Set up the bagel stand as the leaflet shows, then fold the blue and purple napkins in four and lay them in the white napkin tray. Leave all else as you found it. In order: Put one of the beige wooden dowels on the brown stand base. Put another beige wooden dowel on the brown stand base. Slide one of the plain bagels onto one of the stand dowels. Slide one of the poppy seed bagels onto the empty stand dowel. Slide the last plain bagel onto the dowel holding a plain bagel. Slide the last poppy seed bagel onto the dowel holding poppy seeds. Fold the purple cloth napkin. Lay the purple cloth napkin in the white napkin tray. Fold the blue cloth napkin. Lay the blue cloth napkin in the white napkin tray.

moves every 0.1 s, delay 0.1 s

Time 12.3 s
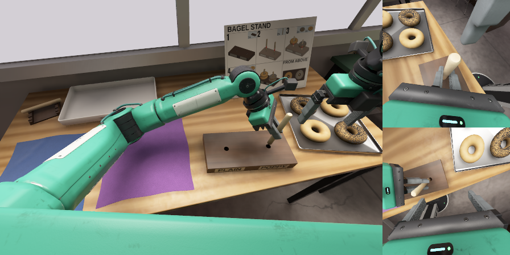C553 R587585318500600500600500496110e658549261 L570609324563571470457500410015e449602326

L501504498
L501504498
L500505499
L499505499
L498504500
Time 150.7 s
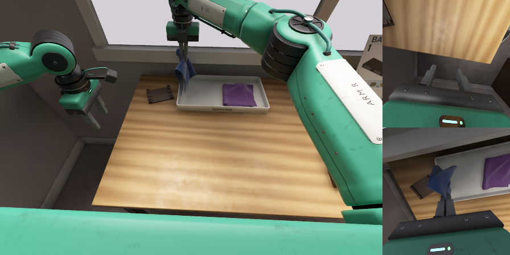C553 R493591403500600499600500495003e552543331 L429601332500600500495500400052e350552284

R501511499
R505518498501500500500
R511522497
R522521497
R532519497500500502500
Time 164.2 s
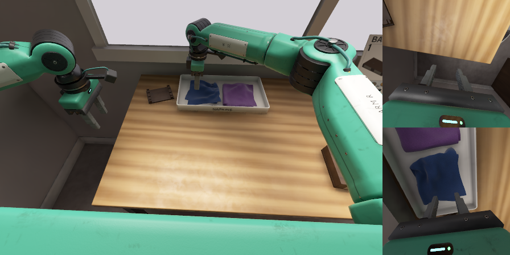C553 R506618398500600500489500401050e572555332 L429601332500600500495500400052e350552284

R485513505502517500500
R482516506503521499500
R485517504502517499500
R491516502501511500500
R497514500501506500500
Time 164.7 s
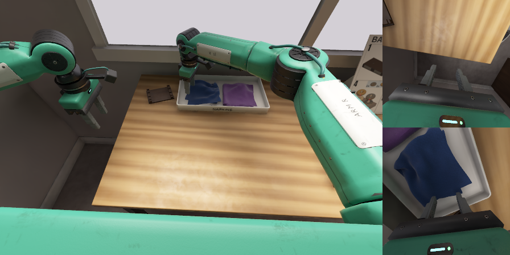C553 R498627401501600502460503408050e562560332 L429601332500600500495500400052e351552284

R500512499
R501510499
R501507499
R501503499
hold
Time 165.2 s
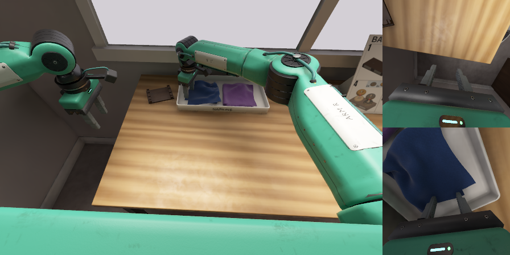C553 R497632401502600503458503409050e561562332 L429601332500600500495500400052e350552284

hold
R501500499
R501501499
R501502498
R501503498
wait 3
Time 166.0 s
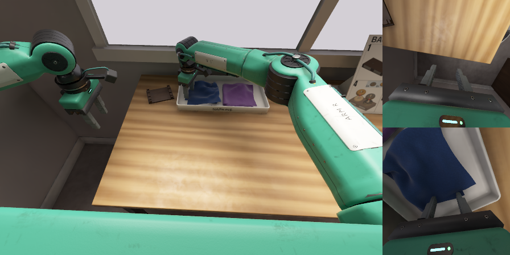C553 R497633401502600503459503409050e560563332 L429601333500600500495500400052e350552284

hold
R501503500500499500506
R501503501500498500500
R501503501500497501506
R501503502500497501500
R502503502500498500507
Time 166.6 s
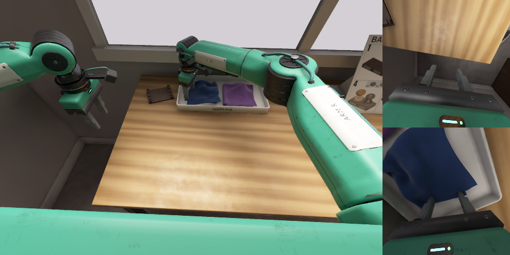C553 R498633402501600503461503408061e560563333 L429601333500600500495500400052e350552284

R502503503500498500500
R501503502500497500500
hold
hold
hold
R501498499
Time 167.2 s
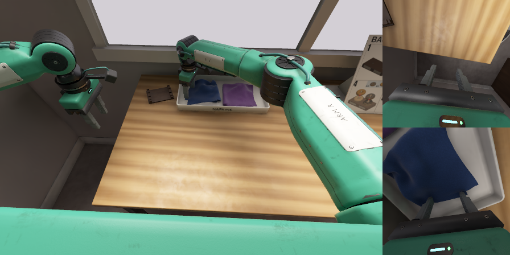C553 R498633404501600502465502407068e558563332 L429601333500600500495500400052e350552284

R502496499
R503490499
R505482499501498501528
R511477500500493501500
R518477501499488500500
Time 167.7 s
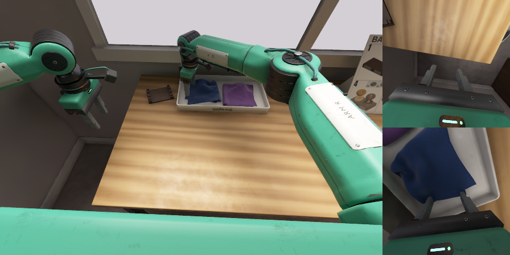C553 R499627404500600503467503406081e560561332 L429601332500600500495500400052e350552284

R524478503499484500500
R526478503499483501500
R521483502499487501500
R514488501499491500500
hold
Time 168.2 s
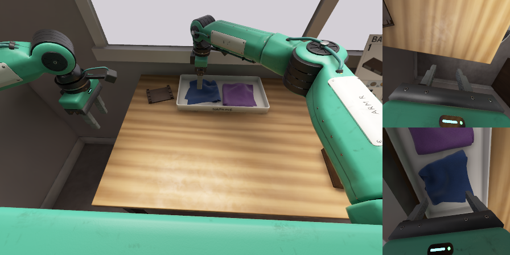C553 R511617406499600501495501400096e570555332 L429601332500600500495500400052e350552284

R502498499500499500500
hold
hold
R502506495
R503514491
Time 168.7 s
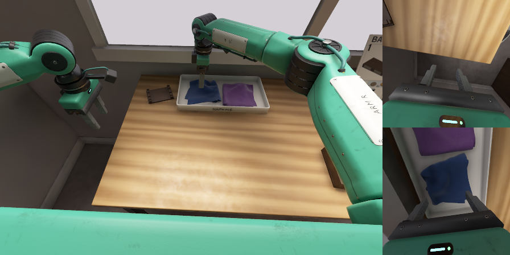C553 R511616405499600501496501400096e570555332 L429601332500600500495500400052e350552284

R503520491
R502523493499500500500
R502522498
R501519502
R501515503
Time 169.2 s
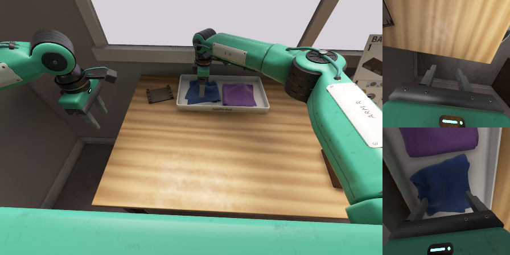C553 R512628403500600499496499400096e573560332 L429601332500600500495500400052e350552284

R501511502
R502503501 L501499499
R503496499500500500512
R507487499
R513480498500499500500
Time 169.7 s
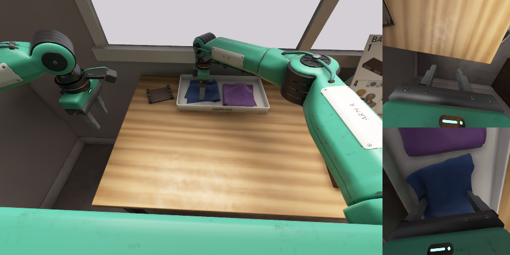C553 R513631404500600500496500400108e571563332 L429601332500600500495500400052e350552284

R522481497
R529489497500499500500
R529500497500499500500
R525509497500498500500
R515515498
